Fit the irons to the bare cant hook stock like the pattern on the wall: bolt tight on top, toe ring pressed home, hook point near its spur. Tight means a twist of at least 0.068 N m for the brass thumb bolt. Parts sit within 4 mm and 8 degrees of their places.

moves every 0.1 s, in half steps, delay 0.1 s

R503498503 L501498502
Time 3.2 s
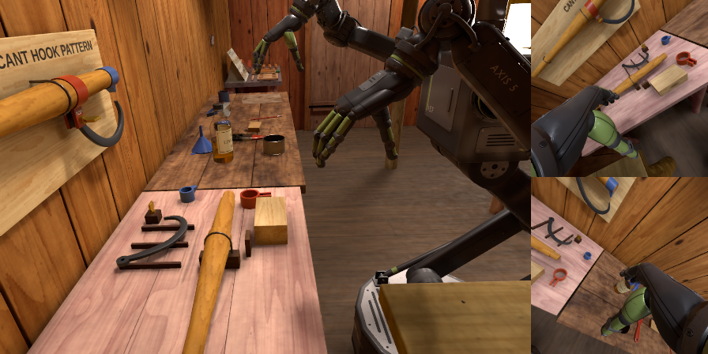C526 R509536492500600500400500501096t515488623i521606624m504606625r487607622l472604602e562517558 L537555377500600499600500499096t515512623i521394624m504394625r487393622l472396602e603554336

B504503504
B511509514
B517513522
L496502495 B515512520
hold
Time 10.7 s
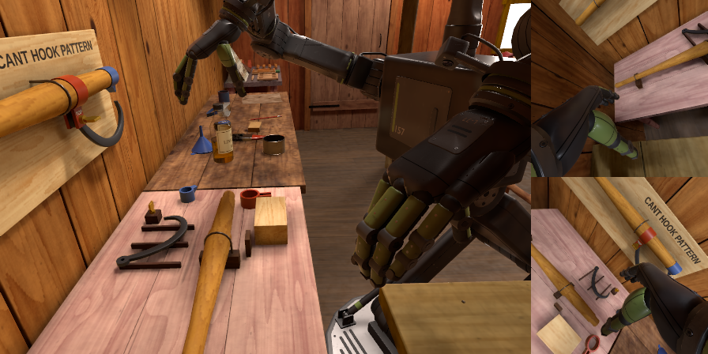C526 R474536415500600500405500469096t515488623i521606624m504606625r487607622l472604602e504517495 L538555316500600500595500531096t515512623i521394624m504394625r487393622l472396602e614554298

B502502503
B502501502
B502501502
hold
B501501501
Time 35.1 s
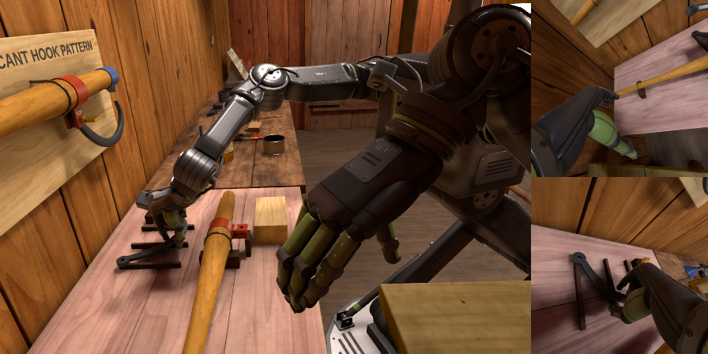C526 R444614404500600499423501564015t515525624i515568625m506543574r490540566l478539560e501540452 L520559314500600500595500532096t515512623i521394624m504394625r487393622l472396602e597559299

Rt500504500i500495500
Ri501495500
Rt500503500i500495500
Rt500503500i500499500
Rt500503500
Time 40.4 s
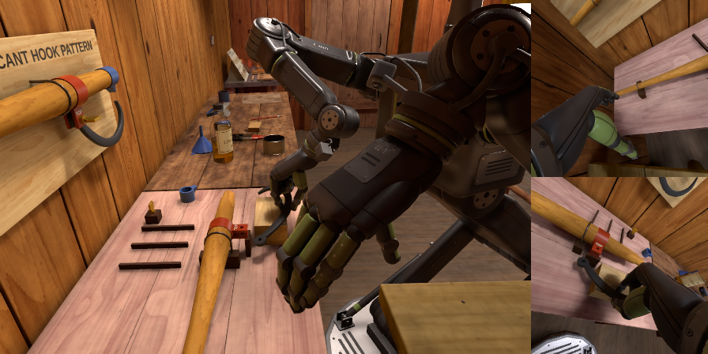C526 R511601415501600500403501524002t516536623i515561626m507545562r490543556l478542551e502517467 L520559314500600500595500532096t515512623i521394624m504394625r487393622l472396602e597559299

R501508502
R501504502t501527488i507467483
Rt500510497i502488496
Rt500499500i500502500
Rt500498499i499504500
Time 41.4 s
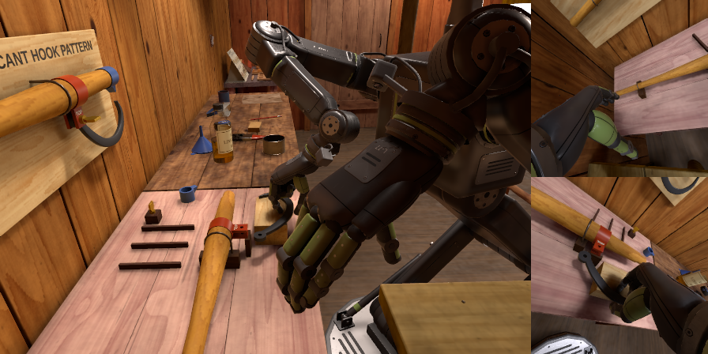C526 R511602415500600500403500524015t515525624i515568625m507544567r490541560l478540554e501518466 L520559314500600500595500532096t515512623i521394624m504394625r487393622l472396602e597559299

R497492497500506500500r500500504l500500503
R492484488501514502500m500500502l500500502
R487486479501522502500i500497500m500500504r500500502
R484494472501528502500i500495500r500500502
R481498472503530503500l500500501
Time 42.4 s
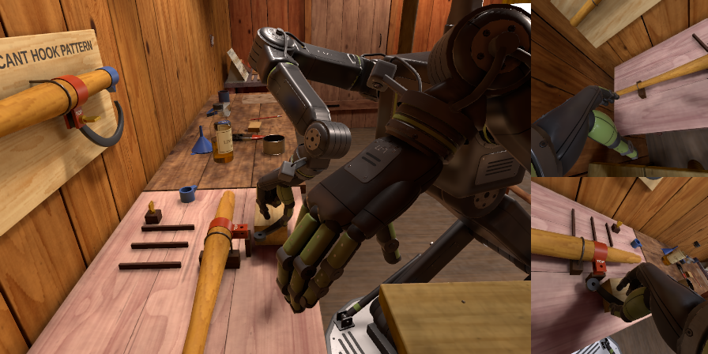C526 R502600402497600503423496563016t515525625i515568626m507544574r490540566l479539560e505522451 L520559314500600500595500532096t515512623i521394624m504394625r487393622l472396602e597559299

R490500485501516502500e503520479
hold
R500498503498500501500
hold
hold
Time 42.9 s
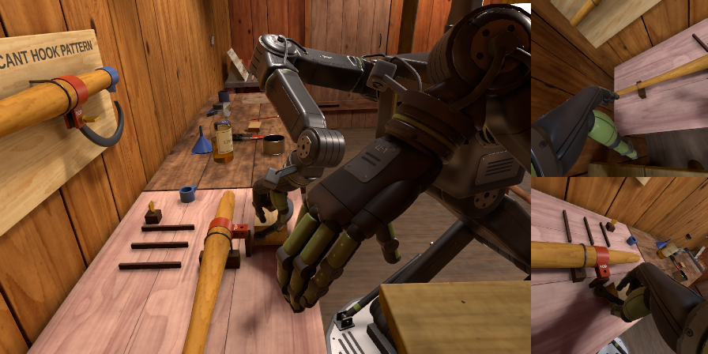C526 R501600399496600503428495569016t515525625i515568626m507544574r490540566l479539560e505524448 L520559314500600500595500532096t515512623i521394624m504394625r487393622l472396602e597559299

hold
R507506502498502501500
R510514502e496522495
R507510502e494522500
hold
hold
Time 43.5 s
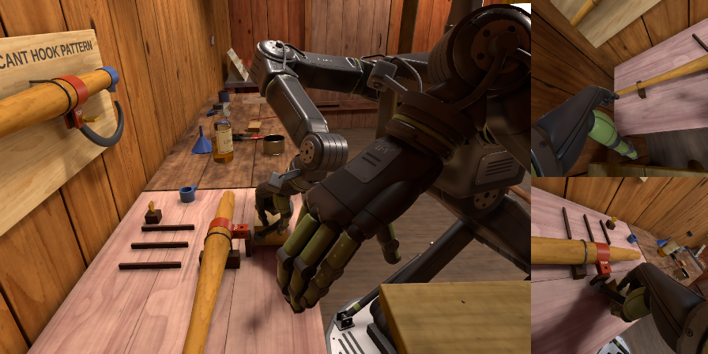C526 R502602399496600503428495570016t515525625i515568626m507544574r490540566l479539560e504527448 L520559314500600500595500532096t515512623i521394624m504394625r487393622l472396602e597559299

Rt500507500i500493500
Rt500504500i500495500
Rt501509498i501491498m500500499r500500499l500500499
Rt500505500i501494500m499500500r499500500l500501500
Rl500501500
Rt499497500i499501500r500500501
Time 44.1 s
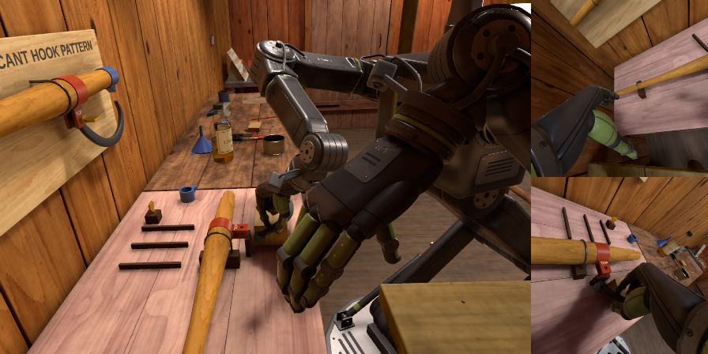C526 R502602399496600503428495570005t516533624i516561626m506544574r490540565l479539559e504527448 L520559314500600500595500532096t515512623i521394624m504394625r487393622l472396602e597559299

Rt500505498i500494497m500500499r500500499l500500499
Rt501512496i502487495m501500497r500500497l500500497
Rt502517494i503483493
Ri503485494m500500497r500500497
Ri503484494m500500497r500500497l501501498
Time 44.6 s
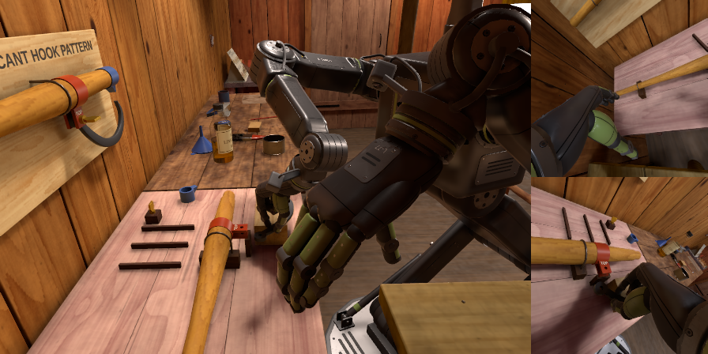C526 R502602399496600503428495570002t516534624i516558624m507544572r490540563l478540557e504527448 L520559314500600500595500532096t515512623i521394624m504394625r487393622l472396602e597559299

Rt501516495m500500497l501501498
Rm500500497r500500497l501501498
R501500504m500500497r500501497l500500498
R495500515500502500500
R488500529500504500500m500500497r500501497l500500498
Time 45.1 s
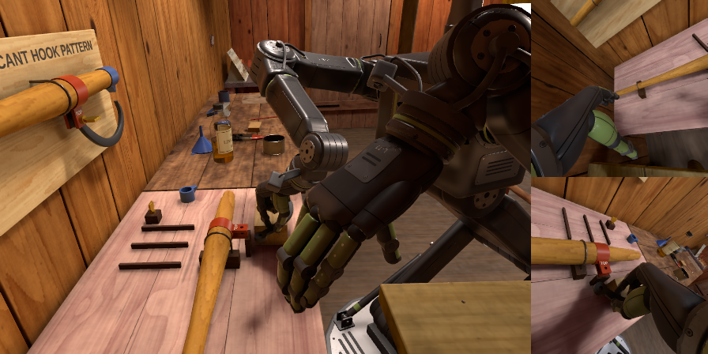C526 R502602400496600503428495570002t516534624i517558624m507544567r490540559l479541554e504527449 L520559314500600500595500532096t515512623i521394624m504394625r487393622l472396602e597559299

R480500532t501517494i502486495m500500497l500501498
R475500529500502500500t500512496i501492497r500501498
R471500522t499506498i499498499r500501500
R469502513500504500500m500500502r500501502l501499502
R473500499500508500500
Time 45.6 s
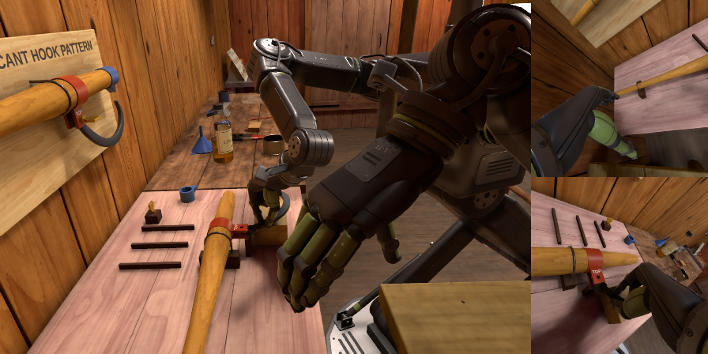C526 R496602406496600503430495572004t517533624i516559625m507544564r490542557l478542552e502527455 L520559314500600500595500532096t515512623i521394624m504394625r487393622l472396602e596559299

R484500490500510500500t499507498i501494498m500500503r500500503
R494500490t499508498i501492498
Rt500508498i502490497
Rt500509498i502488497r500500499
Rt500510497i502487496m500500499l500500499
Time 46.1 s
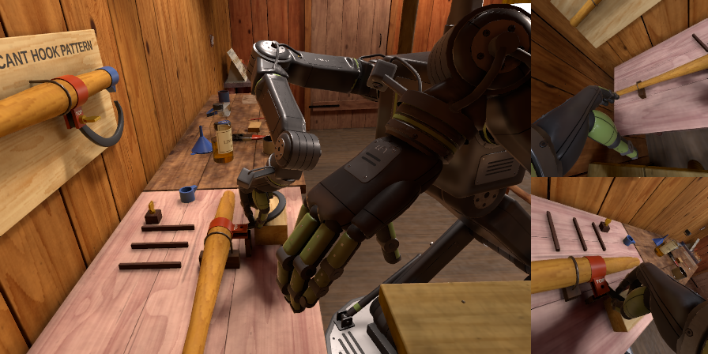C526 R492602404496600503434495575002t516534624i516560625m507544567r490542559l479540553e502528453 L520559314500600500595500532096t515512623i521394624m504394625r487393622l472396602e597559299

Rt500511496i502486495
Rt501512496i503485495m500501498r499501498l500501499
Rt501513495i503484494m500501498l500501499
hold
Rt501515495i503483493m500500498r500501499l500500499
hold
R502500499498498501500
R500500497498486501500t500512496i502486495r500500499
R500500497499476498500t500506499i501492498m500500501r500499500
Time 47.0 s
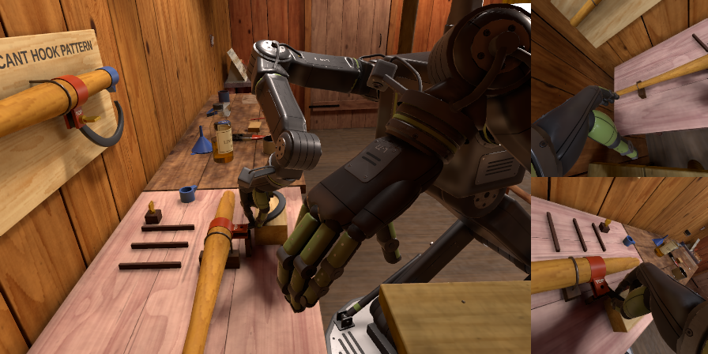C526 R492602404496600503432495573002t516535623i516559625m507545563r490543557l478541552e502527453 L520559314500600500595500532096t515512623i521394624m504394625r487393622l472396602e597559299

R502500499499482498500t499503499i500495499m500499502r500499502l501500501
Ri501494498m500499504r500499503l501499502
hold
hold
Rt498505499i501492498r500499501l500500501
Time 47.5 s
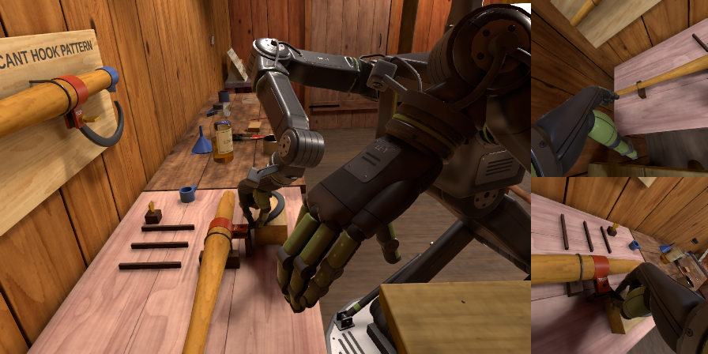C526 R492602404496600503426495567003t516534624i516560625m507544567r490541560l479540554e502527455 L520559314500600500595500532096t515512623i521394624m504394625r487393622l472396602e597559299

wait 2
R500500500500490500500t499506498i502491497
R500500500500482500500t499507498i502490497
R501500502500486500500
Rt498508498m500500499r500501499
hold
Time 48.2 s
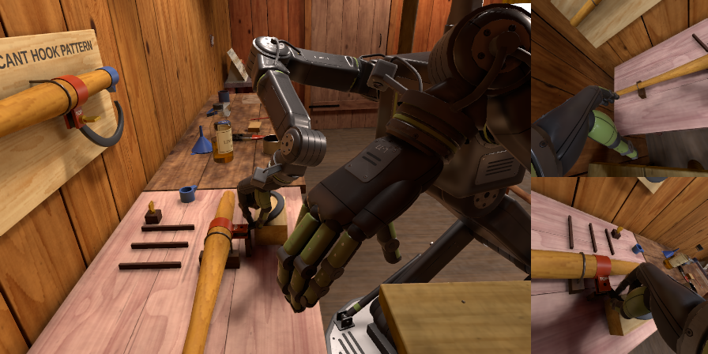C526 R492602404496600503421495561003t517534624i516560625m507544567r490541560l478540554e502526456 L520559314500600500595500532096t515512623i521394624m504394625r487393622l472396602e597559299

hold
hold
R501500502498490501500
R501500504498482501500
R501500504500486500500
Rt495505498i501493498l500500499
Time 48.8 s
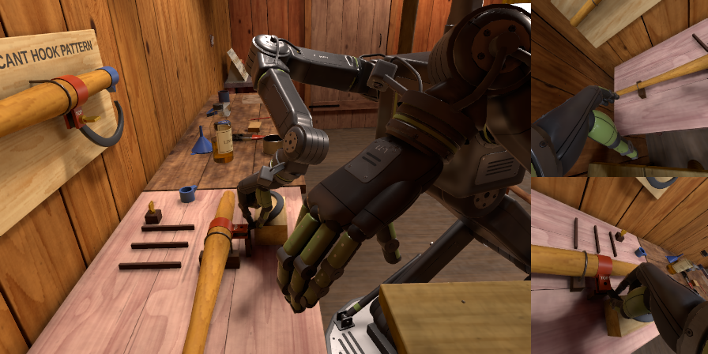C526 R492602404495600502416495554003t518533624i516559625m507544566r490542560l478540554e501525457 L520559314500600500595500532096t515512623i521394624m504394625r487393622l472396602e597559299

R501502502i501494498m499500501l501500500
Rm499500502r500499501
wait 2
Rt497503499i500497499
Rt500499500i500499500m500500499r500501499
Rt500498500i500502500
Rt500496500i500504500
Rt499495500i499505500
hold
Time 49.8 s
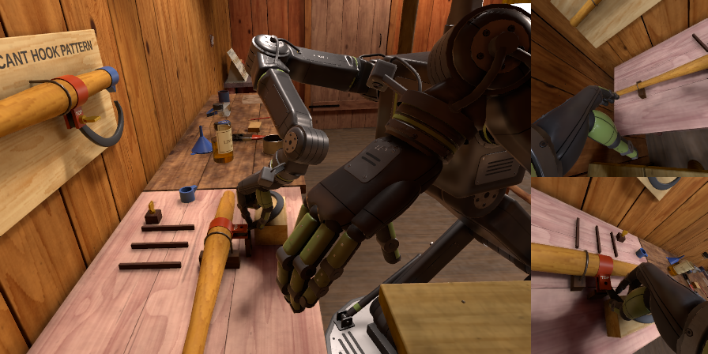C526 R492603404495600502416495554009t518529624i516563625m506544567r490542560l479540554e501525457 L520559314500600500595500532096t515512623i521394624m504394625r487393622l472396602e597559299

Rt499498500i500503500m500500502r500499502l500500501
Rt498499500i500502500r500500502l500499502
Rm500500502r499500503l500499504
Rm500500502r499500503l500499504
Rm500500502r500500502l500499502
Rt499500500m500500502r500500502l500500502
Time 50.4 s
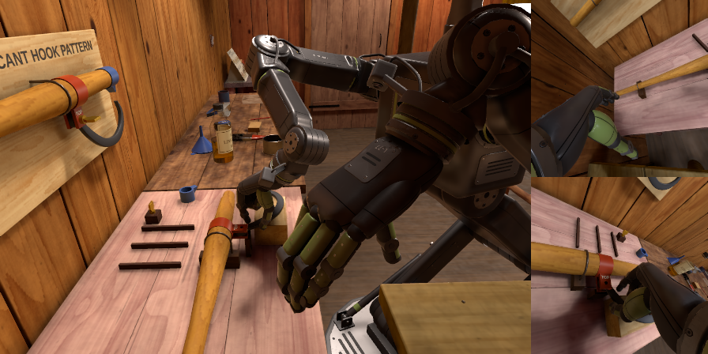C526 R492603404495600502416495554013t516527624i515567625m506543570r490541564l478539558e501525457 L520559314500600500595500532096t515512623i521394624m504394625r487393622l472396602e597559299

Rm500500502
R501498502500508500500m500500502r500499501
R501498502500520500500m500500502r500499501
R500500500500528500500m500500502
R500498500500532500500
R503498500500534500500
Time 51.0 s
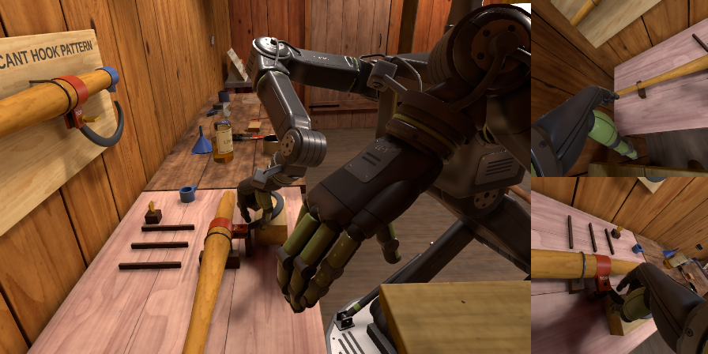C526 R492603403496600503426495567013t515527624i515567625m506543573r490540566l478539560e502527454 L520559314500600500595500532096t515512623i521394624m504394625r487393622l472396602e597559299

R501500502500534500500
R501500502500524500500
R501498502500510500500
hold
hold
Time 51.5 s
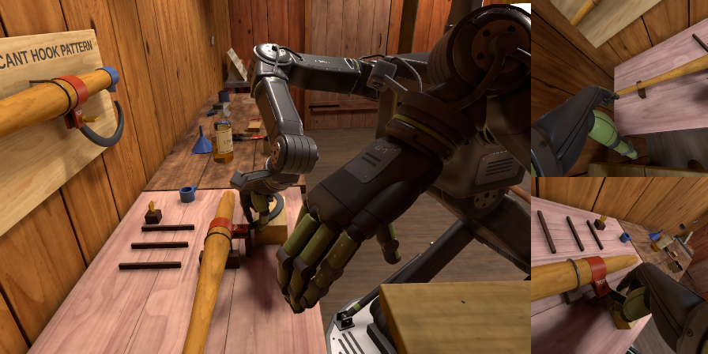C526 R492603403497600504441495581013t515527624i515567625m506543574r490540566l478539560e502529451 L520559314500600500595500532096t515512623i521394624m504394625r487393622l472396602e597559299

Rt500505500i500494500
Rt500502500i500497500
Rt501507498i501493498m500500499r500500499l501500499
Rt500504500i501495500m500500501r500500501l501500500
Rt500502500i500496500
Rt499500501i499503500r500500501
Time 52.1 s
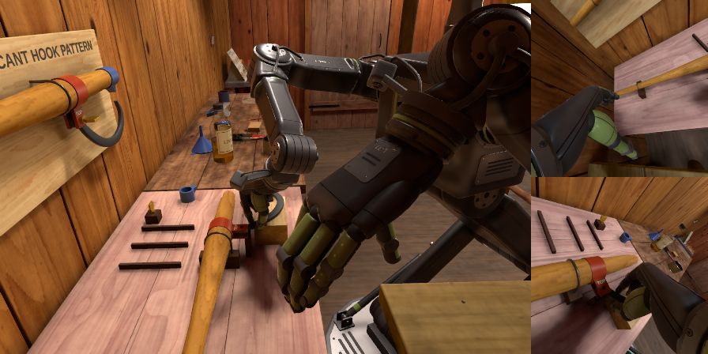C526 R492603403497600504441495580005t516532624i516561625m506543574r490540566l479539559e502529451 L520559314500600500595500532096t515512623i521394624m504394625r487393622l472396602e597559299

Rt500503499i500497498m500501500r500500499
Rt501510497i502490496m500500497r500500497l500500497
Rt502515494i503483494
Rt501514495m500500497r500500497l501500497
Rt501515495m500500497r500500497l501501497
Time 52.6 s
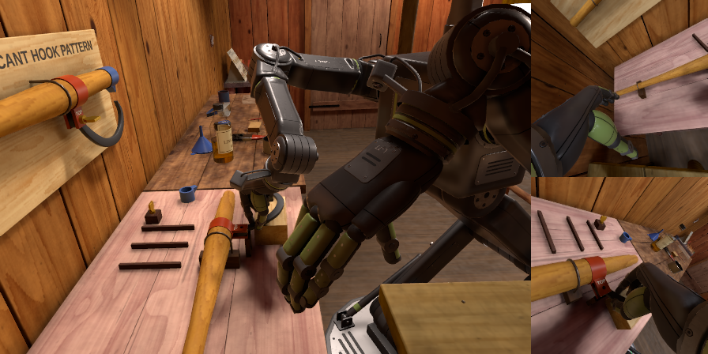C526 R492603403497600504441495580002t516534623i516559624m506544571r490540563l479539557e502529451 L520559314500600500595500532096t515512623i521394624m504394625r487393622l472396602e597559299

Ri502486495m500500497
Rm500500497r500500497l500500498
Rm500500497r500500497l500500498
R500500503500492500500
R498500504500486500500m500500497r500501497l500501498
R498498504500490500500
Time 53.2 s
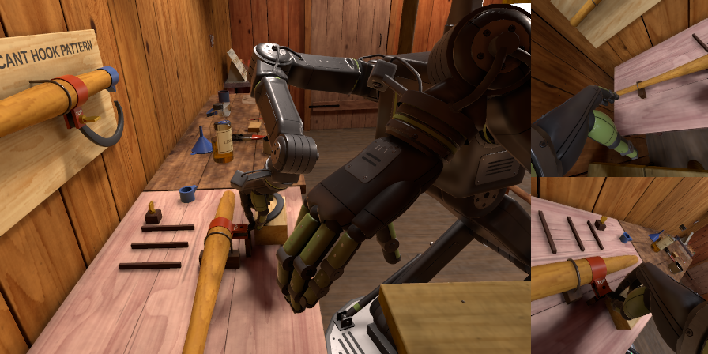C526 R492603403497600504438495578002t516534623i516559624m507544567r490540559l479540553e502529452 L520559314500600500595500532096t515512623i521394624m504394625r487393622l472396602e597559299

R501498504500496500500m500500497l500501498
hold
Rm500501498r500501499l500501499
hold
hold
R500500503500492500500r499502499
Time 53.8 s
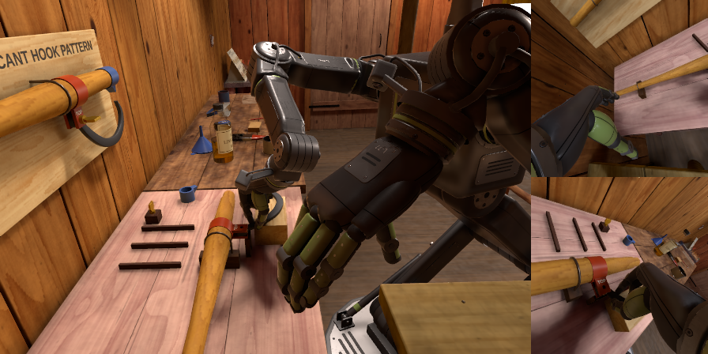C526 R492603404496600504435495576003t516534623i516559624m507545563r490542556l478542551e502528452 L520559314500600500595500532096t515512623i521394624m504394625r487393622l472396602e597559299

R501500504500486500500
hold
hold
hold
hold
R501498502500498500500
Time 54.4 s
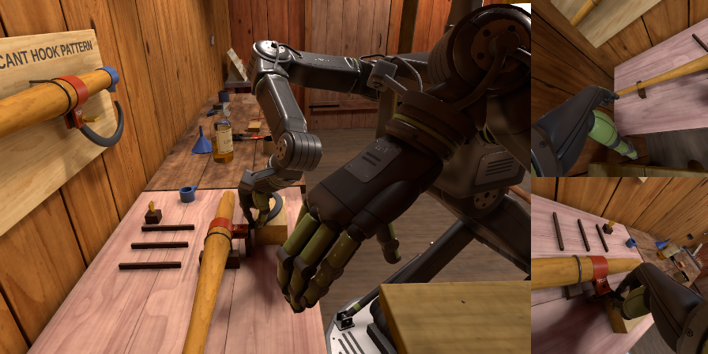C526 R492603404496600504431494572003t517534623i516559624m507545563r490543556l478542551e502528453 L520559314500600500595500532096t515512623i521394624m504394625r487393622l472396602e597559299

hold
hold
R501500504500496500500
R501500504500492500500t499514495m500500499
hold
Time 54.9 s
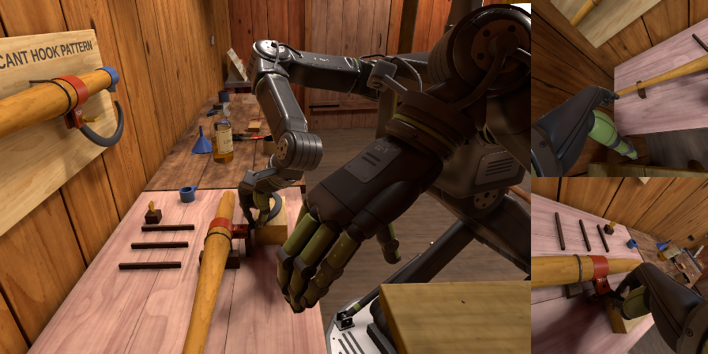C526 R492603404496600504428494570003t517534623i516559624m507545563r490543556l478542551e502527454 L520559314500600500595500532096t515512623i521394624m504394625r487393622l472396602e597559299

hold
hold
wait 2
R500498503500494500500
R501498504498492501500
R503500503
